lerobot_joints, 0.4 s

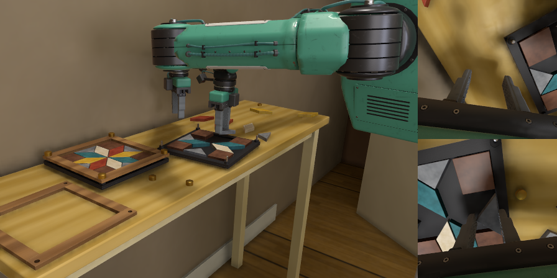R joints 90 13 -105 93 89 -75 69, 551 30 910, 0 0 -100, 20 -98 0, 36. L joints 84 14 -93 65 -93 84 -67, 714 59 932, 0 0 -100, -88 47 0, 52. Torso joints 664. Base. Camera -170 976 1280, 60 -73 -33, -76 -64 4
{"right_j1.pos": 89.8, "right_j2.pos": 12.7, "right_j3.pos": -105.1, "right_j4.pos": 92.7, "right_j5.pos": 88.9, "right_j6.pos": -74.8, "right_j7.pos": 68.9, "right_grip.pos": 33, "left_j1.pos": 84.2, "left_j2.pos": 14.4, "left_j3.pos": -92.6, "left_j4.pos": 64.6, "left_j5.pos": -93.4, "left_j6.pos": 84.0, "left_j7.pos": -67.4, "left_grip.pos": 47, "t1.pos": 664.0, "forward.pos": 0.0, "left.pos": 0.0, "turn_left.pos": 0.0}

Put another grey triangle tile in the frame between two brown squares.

{"right_j1.pos": 89.5, "right_j2.pos": 12.8, "right_j3.pos": -105.3, "right_j4.pos": 92.7, "right_j5.pos": 88.6, "right_j6.pos": -74.5, "right_j7.pos": 68.4, "right_grip.pos": 0, "left_j1.pos": 84.2, "left_j2.pos": 14.2, "left_j3.pos": -92.6, "left_j4.pos": 64.4, "left_j5.pos": -93.4, "left_j6.pos": 84.0, "left_j7.pos": -67.4, "left_grip.pos": 47, "t1.pos": 664.0, "forward.pos": 0.0, "left.pos": -0.1, "turn_left.pos": 0.0}
